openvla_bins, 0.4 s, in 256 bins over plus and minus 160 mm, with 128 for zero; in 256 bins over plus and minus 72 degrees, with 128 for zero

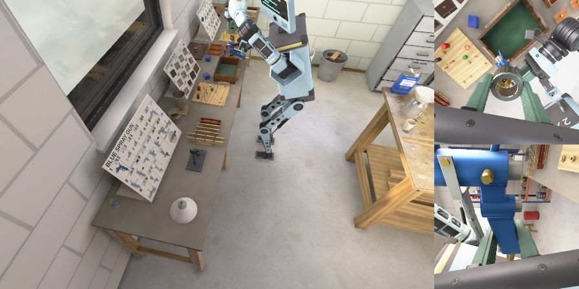R 187 -686 1826, -11 83 -54, -24 51 83, 28. L 108 -836 1706, -2 59 81, 91 -31 25, 44. Base. Camera 2079, 1 -61 -79

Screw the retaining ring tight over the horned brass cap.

128 128 128 128 128 128 1 132 142 128 127 129 128 87 128 128 128
